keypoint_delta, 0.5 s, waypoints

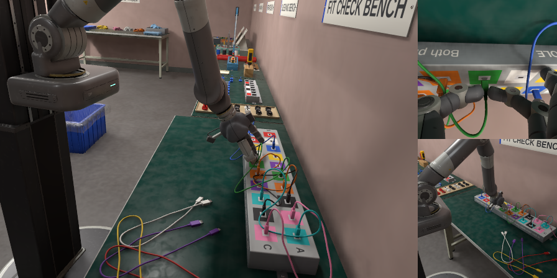R 183 453 934, 59 80 8, 2 -11 99, 5, tips 0 -18 159, 30 94 176, 0 10 161, -30 94 176. Base. Camera 1280, 2 39 92, 100 -6 0

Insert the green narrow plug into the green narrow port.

R498509499502498507501498498t500524484i500501499m500466473r500501500 B500500500
